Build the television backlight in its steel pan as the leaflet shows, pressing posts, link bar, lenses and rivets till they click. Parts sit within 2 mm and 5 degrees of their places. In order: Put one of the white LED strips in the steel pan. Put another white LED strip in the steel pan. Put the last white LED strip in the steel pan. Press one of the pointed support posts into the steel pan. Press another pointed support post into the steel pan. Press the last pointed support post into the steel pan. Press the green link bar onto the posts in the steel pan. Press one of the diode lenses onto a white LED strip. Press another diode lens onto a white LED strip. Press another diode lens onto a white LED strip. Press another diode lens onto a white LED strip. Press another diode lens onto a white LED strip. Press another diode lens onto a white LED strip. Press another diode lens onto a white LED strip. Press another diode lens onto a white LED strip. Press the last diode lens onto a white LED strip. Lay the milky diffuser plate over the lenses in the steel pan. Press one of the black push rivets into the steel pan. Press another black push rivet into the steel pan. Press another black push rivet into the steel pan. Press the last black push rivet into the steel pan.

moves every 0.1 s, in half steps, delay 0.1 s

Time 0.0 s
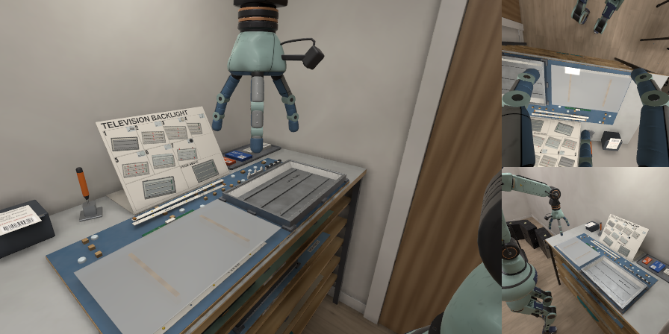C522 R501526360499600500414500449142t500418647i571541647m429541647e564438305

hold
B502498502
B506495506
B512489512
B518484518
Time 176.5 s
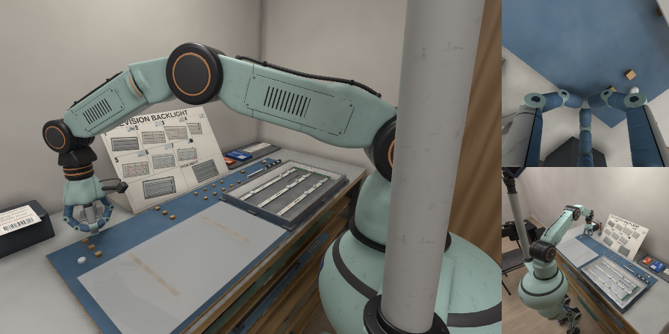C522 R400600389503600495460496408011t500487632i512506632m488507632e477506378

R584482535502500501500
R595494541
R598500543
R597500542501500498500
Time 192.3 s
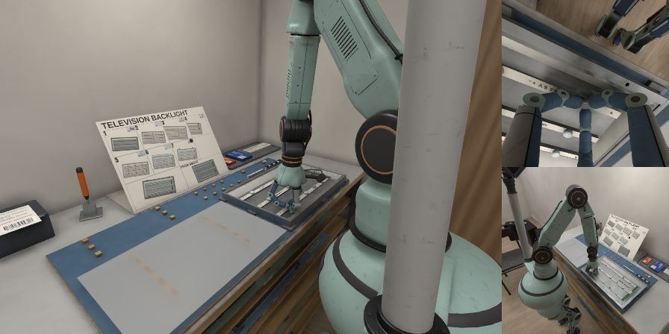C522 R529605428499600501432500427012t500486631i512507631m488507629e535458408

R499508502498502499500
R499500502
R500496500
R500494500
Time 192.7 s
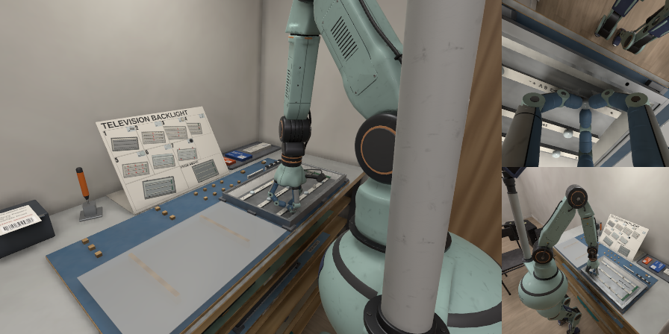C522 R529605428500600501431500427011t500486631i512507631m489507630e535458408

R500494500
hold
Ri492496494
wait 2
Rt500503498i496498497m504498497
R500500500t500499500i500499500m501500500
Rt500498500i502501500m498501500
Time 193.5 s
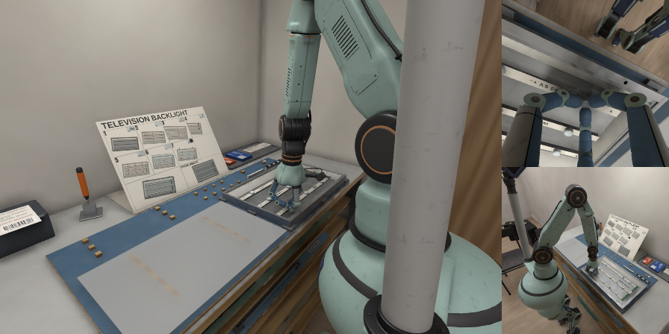C522 R529604428500600501431500427011t500486632i512507632m489506632e535458407

R500498500t500495500i504502500m496502500
R500488500t500496500
R500478500m497502500
R500468500i501501500
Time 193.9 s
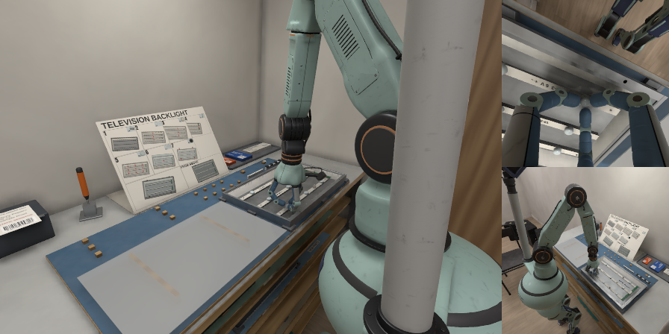C522 R529603428500600501431500427018t500482632i515508632m486508632e535457406

R500466500m498501500
R500470500
R501476498m499500501
R500486500
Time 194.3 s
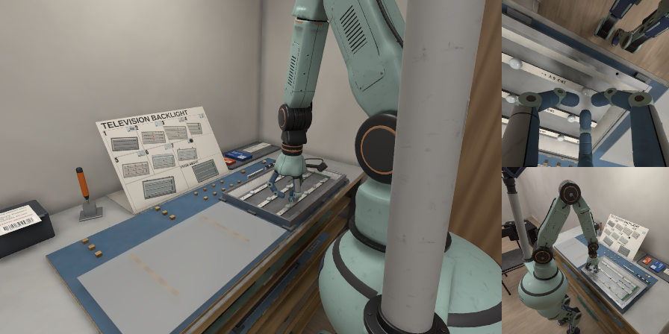C522 R529596428500600501431500428021t500481632i516509632m484509632e539452400

hold
hold
hold
B500498500
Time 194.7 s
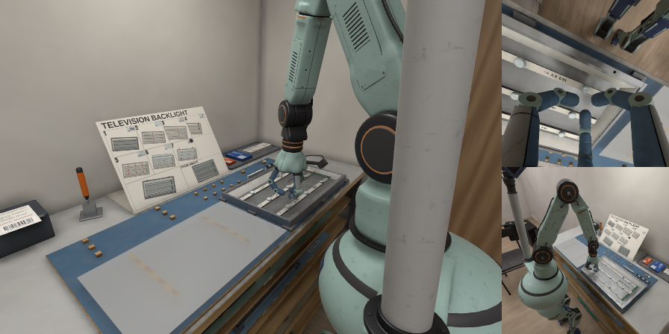C522 R529594428500600501431500428021t500481632i516509632m484509633e539451398

B500491499
B501482499
B502476499
B502474498
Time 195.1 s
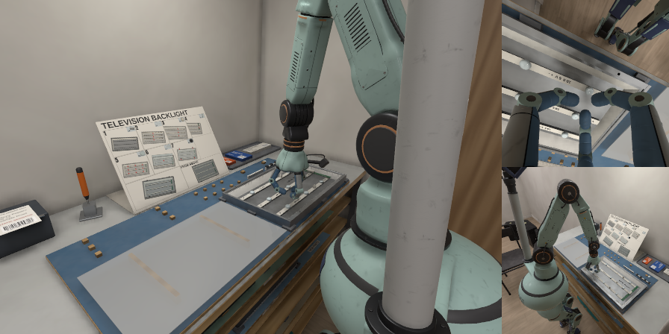C522 R531594431500600501431501428021t500481632i516509632m484509633e542451402

B501476498
R500500497 B500482499
B500491500
hold
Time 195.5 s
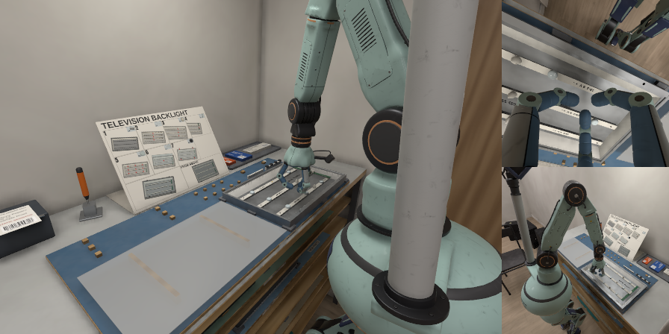C522 R538595441500600501431500428021t500481632i516509632m484509633e548451411

hold
hold
hold
hold
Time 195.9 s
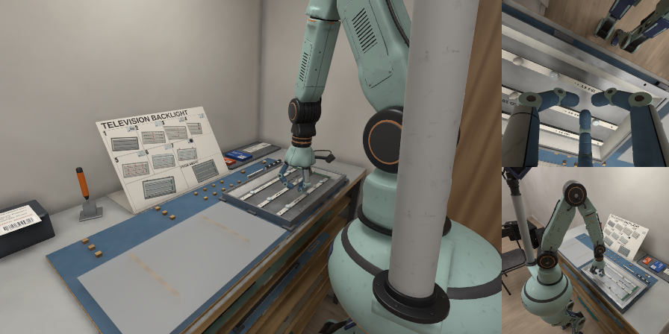C522 R537594440500600501431500428021t500481632i516509632m484509633e548451410

hold
R496500515500508500500
R492500537500516500500
R486500560498526499500
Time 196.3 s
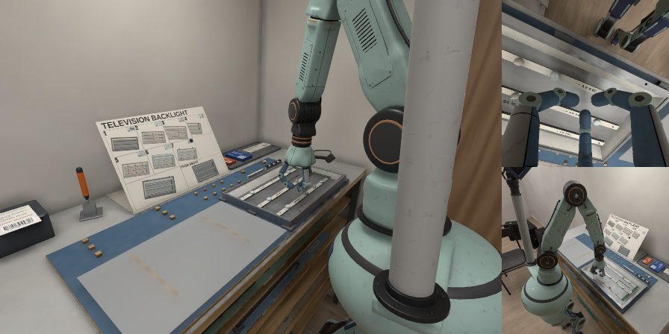C522 R537594441500600501429500430021t500481632i516509632m484509633e548451411

R482500579498536499500
R478500594500542497500
R475500604500548497500
R475500604500548497500
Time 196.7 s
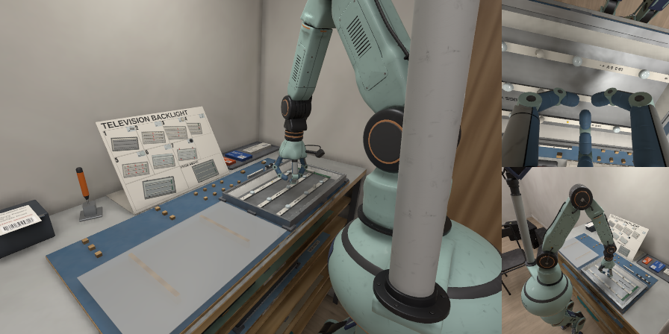C522 R533594458501600500414501450021t500481632i516509632m484509633e546456418

R475502607501548498500
R475502604501548498500
R475500604502548497500
R475500607502548497500
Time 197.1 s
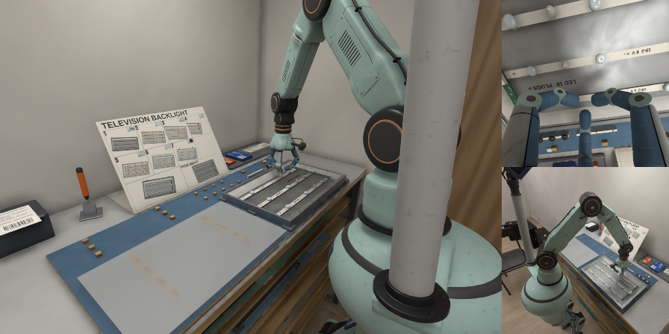C522 R527594484502600498401502489021t500481632i516509632m484509633e544468432

R475500604501548498500
R475500607501548498500
R476500606502548497500
R474500609502550497500
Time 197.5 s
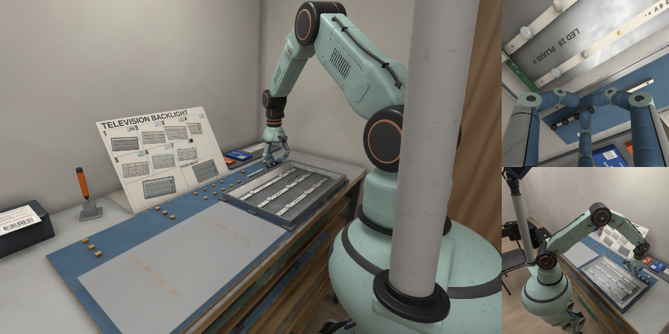C522 R522594504504600497402504521021t500481632i516509632m484509633e542479441

R472500608502548497500
R477504596504542498500
R480508581504536498500
R488516549503522500500
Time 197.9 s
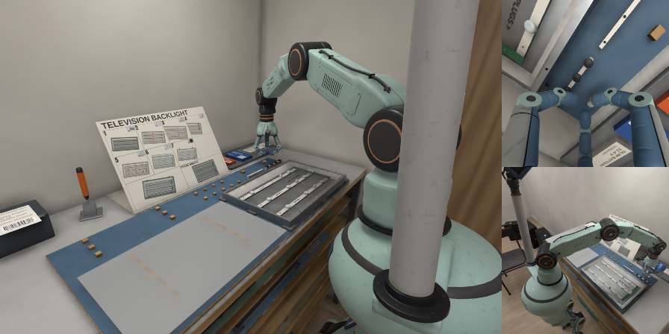C522 R517595526505600496416507554021t500481632i516509632m484509633e541502452

R494522521503508500500
R498514506
hold
hold
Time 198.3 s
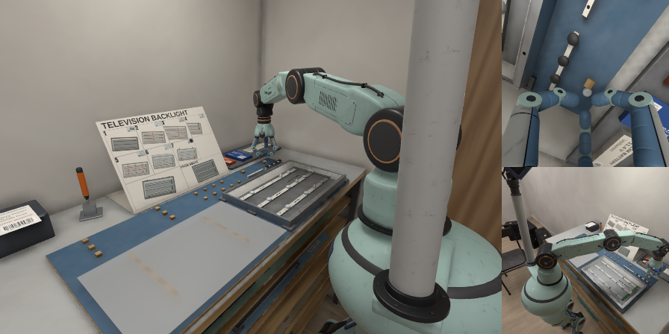C522 R515598533506600496422507562021t500481632i516509632m484509633e540516456

hold
hold
R500508500
R500516500
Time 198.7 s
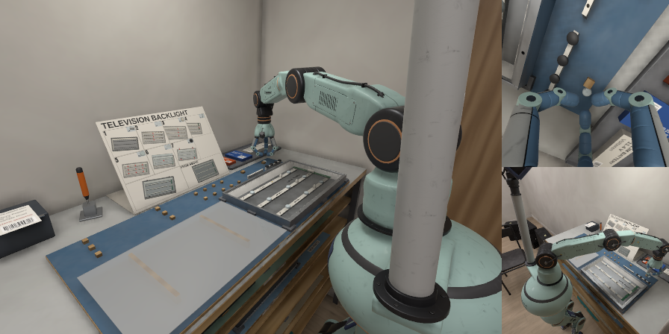C522 R515599533505600496422506562021t500481632i516509632m484509633e540516456

R498522499
R498522499
R500522500
R499520502
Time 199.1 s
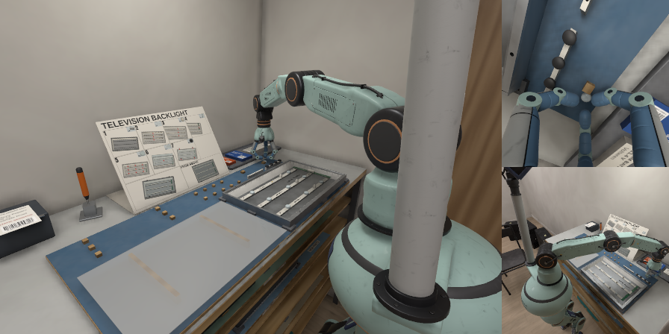C522 R515603533505600496422507562021t500481632i516509632m484509633e540518456

R499518502
R498516499
R501510498
R500504500
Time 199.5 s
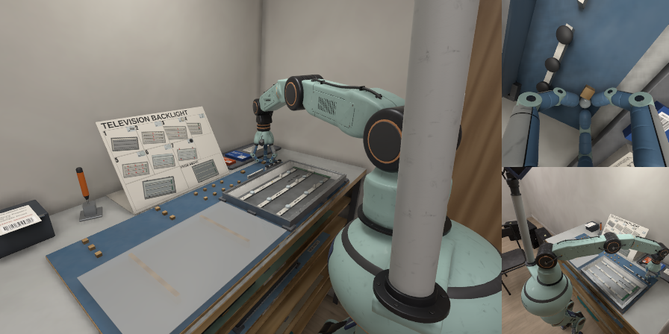C522 R515607533505600496422506562021t500481632i516509632m484509632e540521456

hold
hold
Rt500505500i496498500m504498500
hold
hold
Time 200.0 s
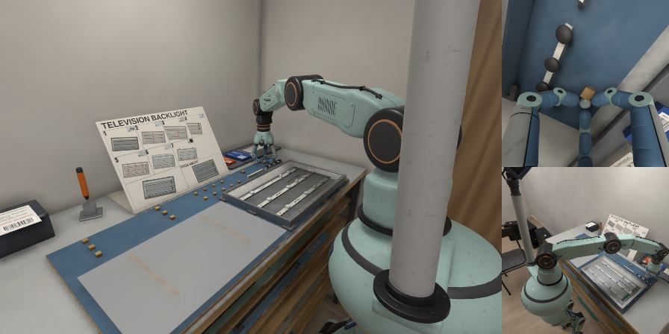C522 R515607533505600497422506562020t500482632i516508632m484509632e540521456

Rt500499500i499500500m501500500
Rt500501499i497499498m503498498
Rt500502498i496498497m504498497
Ri496498498
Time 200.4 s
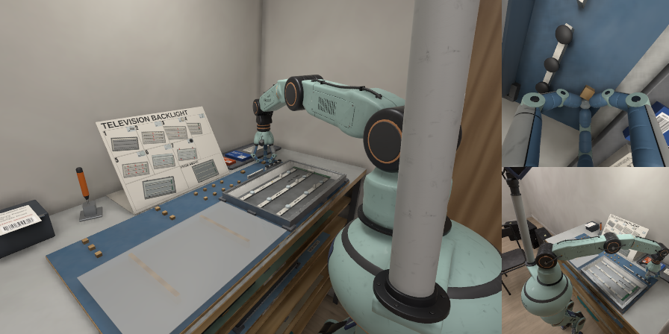C522 R515607533505600497422506562013t500485632i513507632m487507632e540521456

Rt500502499
hold
Rt500503499i496498498m504498498
Ri495497497m505498498
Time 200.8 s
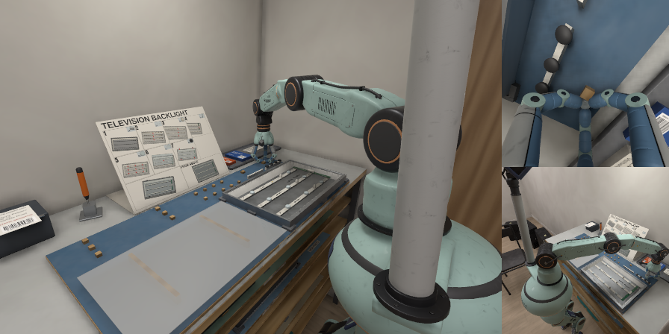C522 R515607533505600496422506562012t500486631i512507631m488507631e540521456

R500494500t500504498i494497496m506497497
R500486500i493496496m506497496
R501474498t500504497i492496495m507496495
R501466496t500505497
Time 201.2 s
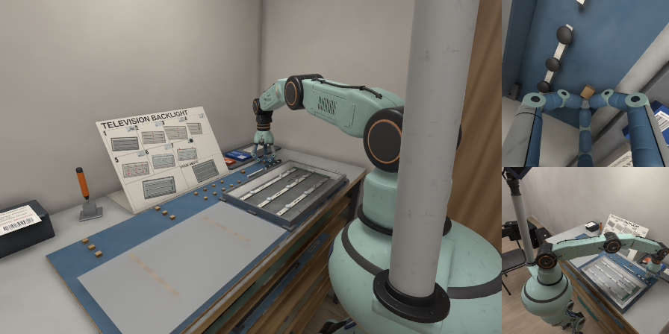C522 R515606533505600497422506562011t500487632i512507632m488507632e540520456

R501462476i492495494m508496495
R504464450502500501500
R505474425
R507490406500500503500
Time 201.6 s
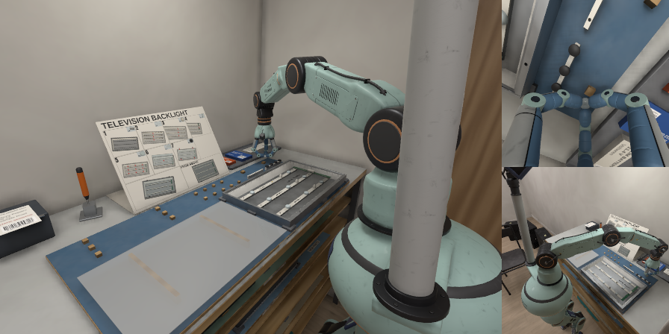C522 R515597525505600498422505562011t500486632i512507632m488506632e540498450

R508500398500500503500
R510502399500500503500
R510502399500500503500
R508500398
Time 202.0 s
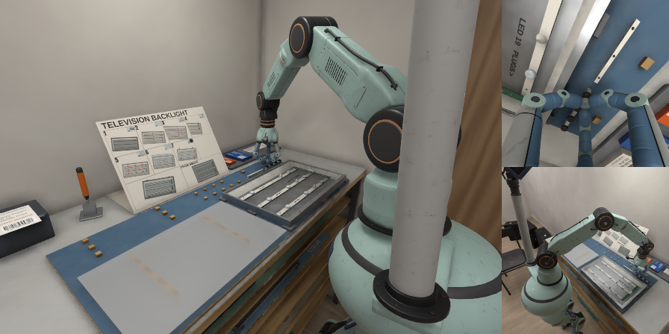C522 R517597507502600499422502562011t500486632i512507632m488506632e540482442

R509500401499500502500
R508500405500500503500
R506500416
R507502429500500500500
